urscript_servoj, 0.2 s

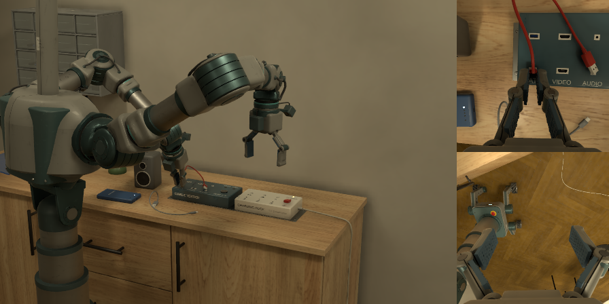R joints -3 123 10 116 121 -78 28, 379 -397 272, 0 0 -100, 0 -100 0, 96. L joints 111 14 -128 105 -108 67 -68, 521 81 67, 41 22 -88, 30 -95 -10, 9. Torso joints 327. Base. Camera -878 -1435 785, 70 65 -29, 68 -73 0
servoj([-0.0592, 2.1524, 0.1821, 2.0190, 2.1146, -1.3623, 0.4800]) # right
rq_move(0) # right
servoj([1.9434, 0.2367, -2.2257, 1.8302, -1.8780, 1.1753, -1.1853]) # left
rq_move(230) # left
set_torso([0.327])
set_base([0.000, 0.000, 0.0000])

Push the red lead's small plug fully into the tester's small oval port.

servoj([-0.0596, 2.1519, 0.1818, 2.0176, 2.1145, -1.3626, 0.4787]) # right
servoj([1.9378, 0.2771, -2.2115, 1.8392, -1.8769, 1.1322, -1.1981]) # left
rq_move(254) # left
set_base([0.000, 0.000, -0.0003])
